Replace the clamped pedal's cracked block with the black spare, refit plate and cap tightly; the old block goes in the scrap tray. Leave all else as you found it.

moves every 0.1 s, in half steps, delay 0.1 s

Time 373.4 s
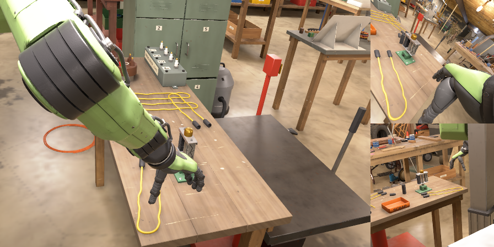C530 R512641409500600500578500563096t515488623i521606624m504606625r487607622e474542343

hold
Rm500498500
Ri498500500m500481499r500489501
Ri496500500m500456485r500458494
Ri495500500m502445462r502437467
Rm502459456r503449447
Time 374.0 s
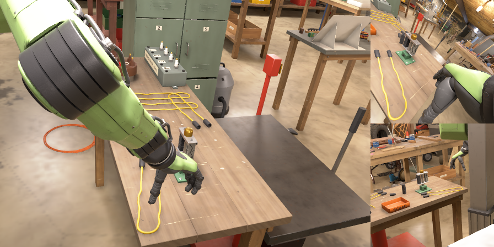C530 R512641409500600500578500563080t515488623i517606624m504561609r488563614e474542343

Ri498500500m502482469r502477457
Rr501496479
Rm500499494r500499493
Rm500500495r500500495
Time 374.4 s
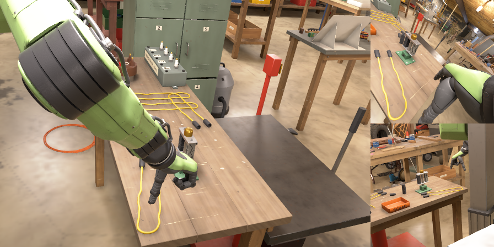C530 R512641409500600500578500563072t515488623i516605624m506544578r490539570e474542343

B495500506
Rr500501498 B483500521
R497498500 B468499540
B457498552
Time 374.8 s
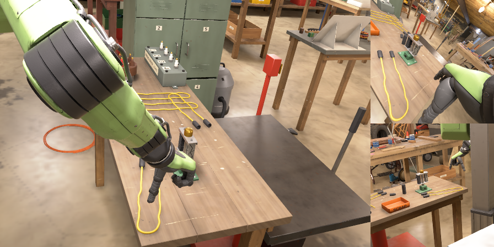C530 R509641413500600500574500567072t515488623i516605624m506544574r490540566e474542344

B455498553
R496498498 B462498545
B476499529
hold
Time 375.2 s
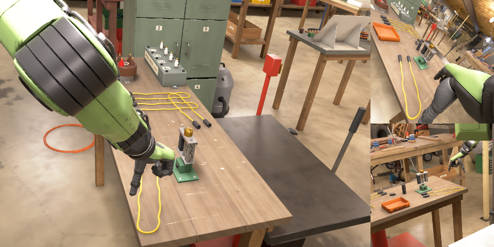C530 R497640417501600500564499577072t515488623i516605624m506544574r490540566e474542345

R509504506
hold
hold
R495498496
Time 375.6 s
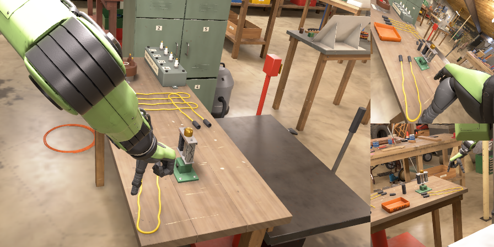C530 R499641418500600500564500577072t515488623i516605624m506544574r490540566e474542345

hold
hold
hold
hold
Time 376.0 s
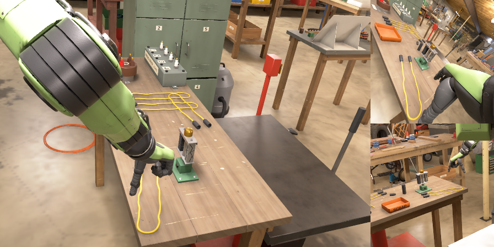C530 R498641417500600500564500577072t515488623i516605624m506544574r490540566e474542345

hold
R510498500502504496500t500501500i500499500
R525496504503510493500t500511503i500490503m500500499r500500499
R543494508503518488500t500503501i500498501m501500500r501500500
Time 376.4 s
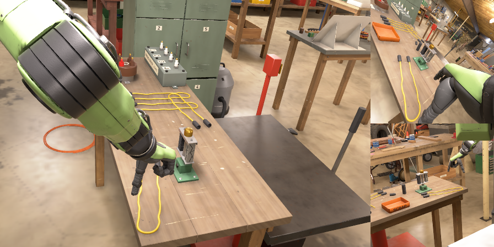C530 R501641417503600501567498574068t515490624i516603625m506544574r490540566e473544345

R555492512505524484500t500509502i500490502r500500499
R561490513507528483500t500520502i500479502m500500498r500500498
R562490514510532483500t500503499i500499499m499500500r500500501
R557494518509534486500t500498498
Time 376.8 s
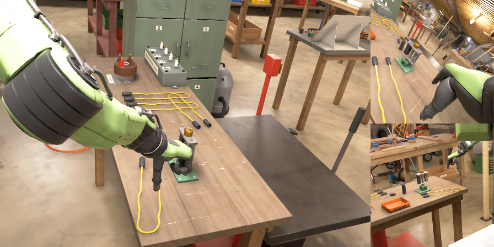C530 R514639420515599504580486559042t515506626i516583629m506544573r490540565e467556344

R551498522509532489500t500494498i500510497
R546502529510532493500t500504500i500504499r500500499
R539502536509530496500t500520501i500486501m501500497r500500497
R530502545510528500500t500503499i500501499m500500501r499500500
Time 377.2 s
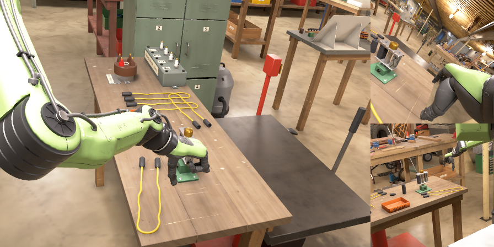C530 R524639425521598506590478537046t515506625i516590627m506544573r490540565e459574350

R525502551510526503500t500500496i499499497m500500501r500500501
R518502559510524507500t500496494i500501493
R511502566511522509500t500509497i500494500m500500499r500500499
R504500576511518512500t500499498i500502499m501500500r500500501
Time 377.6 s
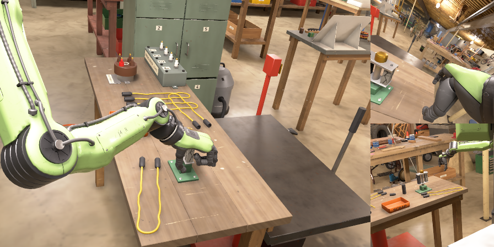C530 R528640438518598510596480518040t515510621i515586623m506544574r490540566e454591366

R497496584511516515500t500502492i500497492m500500501
R489490594512512516500t500497494i500499492m500500501r500500501
R484486601513508518500t500502492i500496491
R478482600512504516500t500504492i500497492
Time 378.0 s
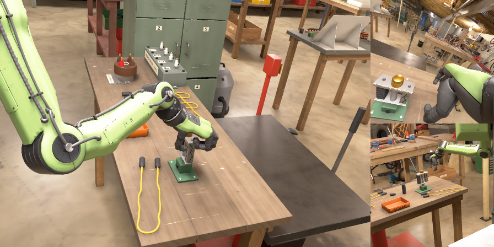C530 R526638458508598518599491507038t515511614i515583616m506544575r490540566e453601388

R477480591511502515500t500506493i500496493
R482482570508500511500t501505495i501496494
R487488547506500508500t500502500i500498500
R492494523t501509498i502491497m500500498r500500498
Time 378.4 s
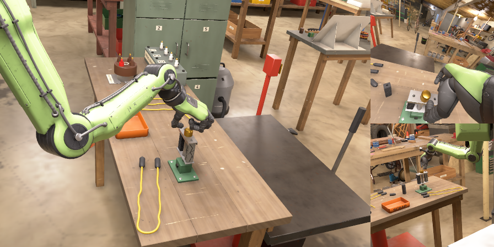C530 R522635474499597524600499506029t516517607i516578608m506544575r490540566e452603403

R496498508501500502500t500501499i500498499m500500499r500500499
Rt501506498i501496498m500500499r500500499
Rt500496500i500503500m500500501r500500501
R500502500t500500501i500499501
R500516500500498500500t500501500i500496499m500499500r500501500
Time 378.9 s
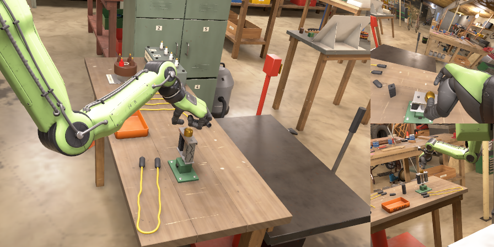C530 R521634475499597524600500506023t517521606i517575607m506544574r490540566e452603404

R500530500500496500500t500501500i500497500m500500501r500500501
R499538498500496500500t500503500i500495500
R500534497500496500500t500504500i500496501
R500520500t501504500i501496500
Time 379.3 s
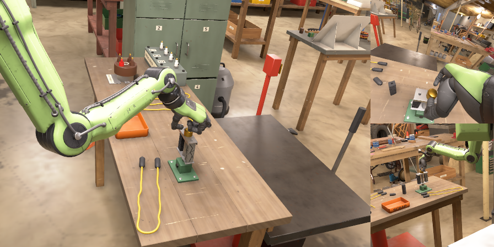C530 R521641475498597524600500508019t516522606i517570607m506543575r490540567e450604404

R500506500t501503500i501495500r500500499
Rt501502500i501495500
R500502500498498501500t500502500i500495500
R501502502490490500500t500503500i500501500
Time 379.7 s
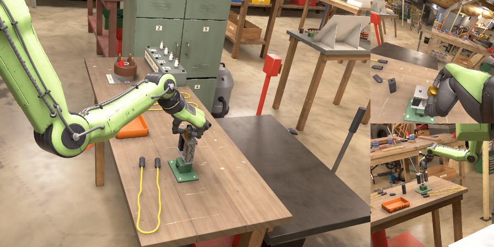C530 R521642475498597524600500509013t517526606i518565608m506544574r490540566e450604404

R500502503480480497500t500503499i501496498m500500501
R500500503473466493500t500511495i502488494m500500498r500500498
R501500504466456490500t501519491i503480489m500500497r500500497
R501500504465450489500t502521490i504479488r500500497
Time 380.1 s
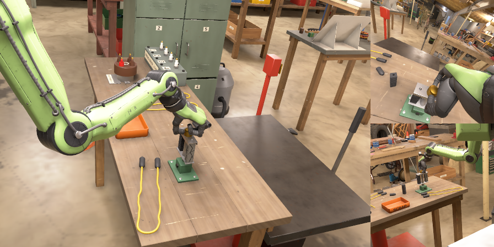C530 R521642474499600508596499528011t517528606i518564607m506544573r490540565e452604407

R500500503467448485500i503480489m500500497r500500497
R498500501470446482500t505523488i501479487m500500497r500500497
R500500500472446478500m500500497r500500497
R500500500475448476500t503521488i504480488m500500497r500500497
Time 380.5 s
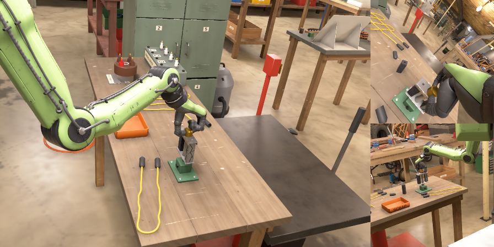C530 R522642474512598485578500562011t517528607i518563608m506544569r490540561e451604409

R500502500477450475500t502517491i503483491m500500497r500501497
R500502500482458476500t502520489i503481489m500500497
R500500500487470482500t501516492i502485492
R500500500493484490500t500506498i500494498m500500501r500499501
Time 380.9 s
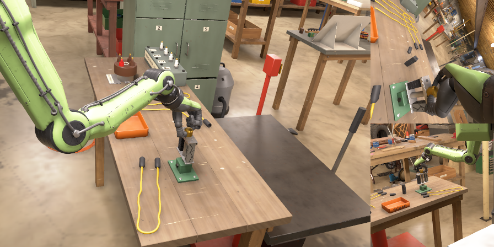C530 R522642474535591479553500585010t518528607i519563608m506544565r490541558e448605407

Rt500499500i500501500m500500502
R500500497506504501500t499498500i500502500
R500500497511512505500t500499500i501500500
R498502497517518507500t499498500i500501500
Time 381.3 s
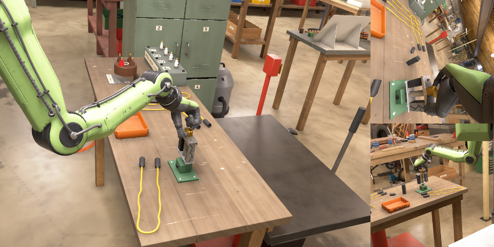C530 R522642474537591480552498586013t518527607i518565608m506544567r490540559e448605406

R498502497522520506500t500495500i500504500
R496502495526522506500t499493501i499510500m500500503r500500504
R495502494529522506500t499498499i498507499m500500505r500500505
R495502496526520506500t498495499i498508499m500500505r500500505
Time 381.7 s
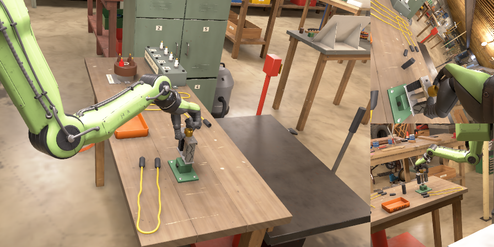C530 R522642474530595490564487575022t517521608i518572608m506543569r490540561e447606401

R496502498524516505500t499497499i499503500m500500504r500500504
R497502500520510503500t500495500i500503500
R499502498516506501500t500498500m500500502
Rm500500502
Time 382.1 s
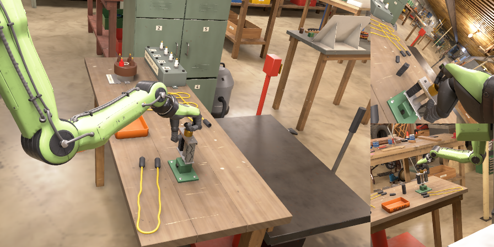C530 R521642474527596504572477565028t516517607i516577607m506544573r490540565e445606397

R499504498m500500502
Rm500500501
R500500500
R497500500
R483498500500498500500
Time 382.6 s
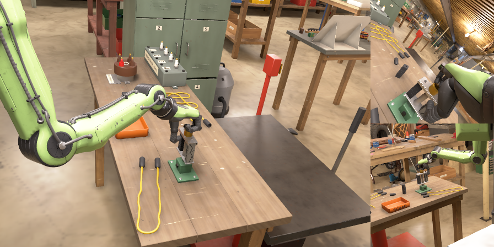C530 R521643474527596505573476564029t516517607i516577607m506543575r490540566e445606397

R469498498500494500500
R466500495500494500500
R471500491i500497500m500500499
R475500483500498500500i500495500
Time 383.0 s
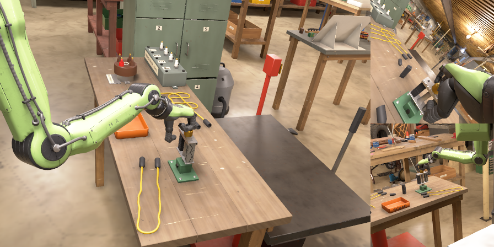C530 R515642474527596506571476567031t516517607i516581608m506543575r490540566e441607394

R480500475i500494499
R492502469500502500500i500494499
R506500468500506500500
R521502475500506500500i499499500
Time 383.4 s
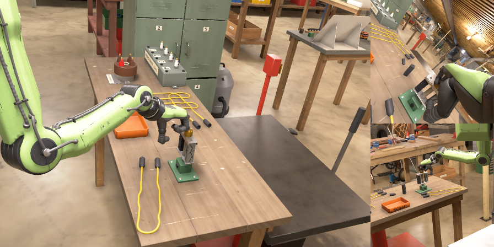C530 R512642469528596507570475567028t516517607i517575607m506543574r490540566e440606388

R533506484498508501500
R536508496500508503500i498503501
R533508511500506503500i498505502
R525508521i498506502
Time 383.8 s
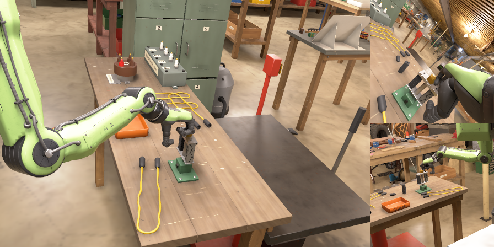C530 R517641466528596506573475563026t516517607i517572606m506543574r490540566e444605388

R517506527i498507503
R504506532498496501500i498507503
R490504534i498504502
R480502527497494502500
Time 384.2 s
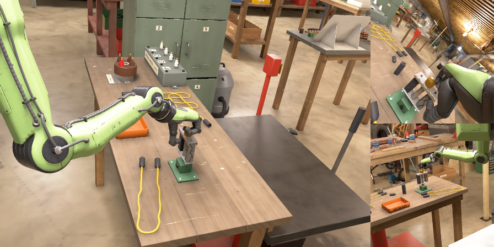C530 R520642470528596506573475563031t516517607i515582609m506543574r490540566e444606394

R475498516497492500500i499497499
R474498502i500496499m500500501
R477500492500496500500i500496498
R477502482i500495498
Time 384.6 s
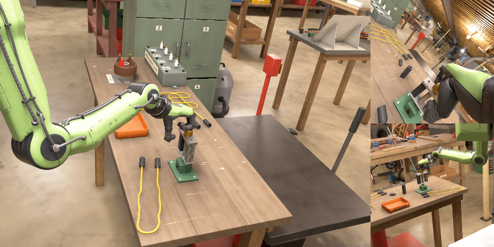C530 R515642474527596506570476567031t516517607i515583609m506543574r490540566e441607394

R480502472i500492498
R493500466500502500500i500492498
R508500467500506500500i500494499
R524502475501508502500
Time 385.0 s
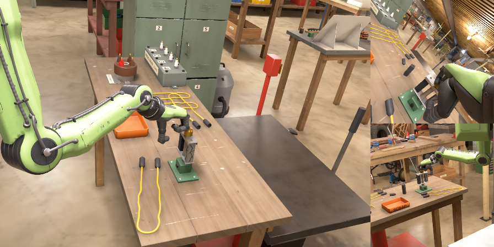C530 R512642469528596506570475567028t516517607i516575607m506543574r490540566e440606388

R531506485500508503500
R533506498498506501500i499502501
R531508509498504501500i498504502
R526508518i498506503
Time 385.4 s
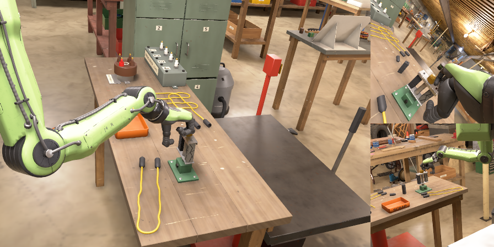C530 R517641466528596506573475563026t516517607i517571605m506543574r490540566e444605388

R517506527i498506503
R505502531498498501500i498506502
R493498535500496500500i498505501
R489496525500496500500
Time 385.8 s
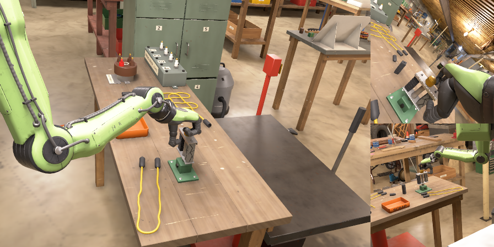C530 R520642470527596505574476563030t516517607i515580609m506543574r490540566e444606394

Ri499498499
R497498500
Ri500496498
R499500498i500495498
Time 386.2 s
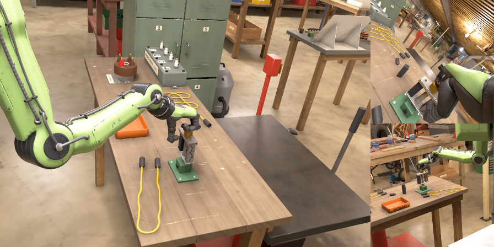C530 R519642472527596506573476564031t516517607i515582609m506543574r490540566e444606395

R490500503500498500500i500494498
R479498505500496500500i500494498
R473498500500496500500i500493498
R473500493500496500500i500492497
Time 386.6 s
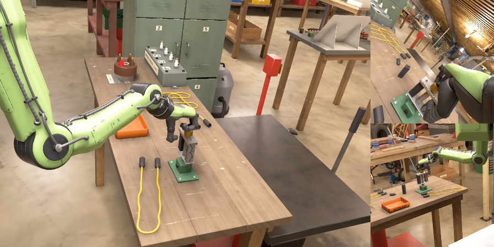C530 R517642474527596506571476566031t516517607i515581608m506543574r490540566e442606395

R474500482
R479500471i501491497
R493500466500502500500i500494499
R508500470500504500500i500498500
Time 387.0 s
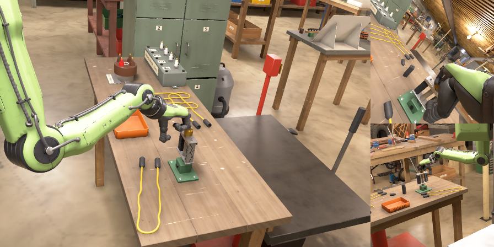C530 R512642470527596506570476567027t516517607i517574605m506543574r490540566e440606389

R519504479500506500500i499501501
R529506489498508501500i499502502
R532506496i499504502
R532508506500506503500i498506503
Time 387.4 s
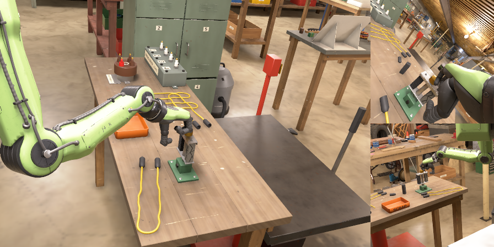C530 R515641466528596506573475564026t516517607i517571605m506543574r490540566e443605387

R527508517i498507503
R520506528498500501500i498508503
R505502531i498506502
R492498530500496500500
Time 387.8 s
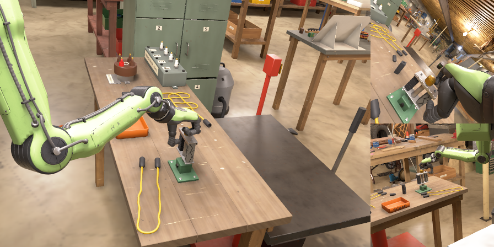C530 R520642469527596505574476563029t516517607i516579608m506543574r490540566e445605392

R490496520500496500500
Ri500498499
Ri500497499
Ri500496499
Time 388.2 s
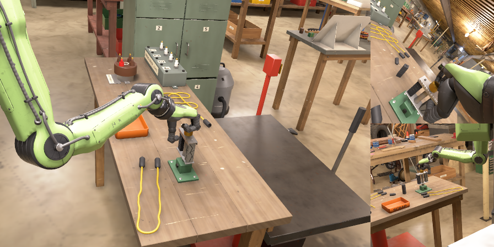C530 R519642472527596505573476564031t516517607i515582609m506543574r490540566e444606395

R497498502i500495498
R486498505500496500500i500494498
R479498508500494500500
R474498502i501493498
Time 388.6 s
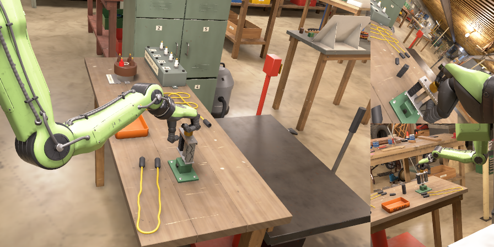C530 R518642473527596506572476565031t516517607i515582609m506543574r490540566e443606395

R472500496500496500500i501492497
R478500501500496500500
R490500507500496500500i500493498
R517498513500500500500i500499500
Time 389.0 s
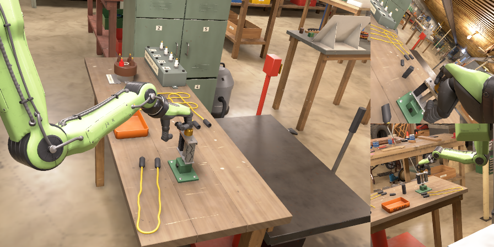C530 R513642474527596506570476567027t516517607i517574606m506543574r490540566e440607395

R537500517501506502500t500504499i500497501
R532500514506514508500t500505500i500496502
R517500503509522516500t501505500
R508502494516534525500t501504500
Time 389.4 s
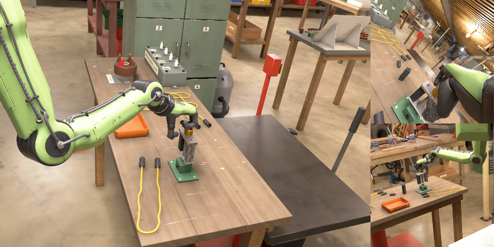C530 R519641477523597507575477561021t516520606i517571608m506543573r490540566e445606399

R509502491521544532500i500499500
R510504493526550533500
R510506493530550530500t500499500i501498499
R509506491532550526500t500501499i501495498m500501500r500501499
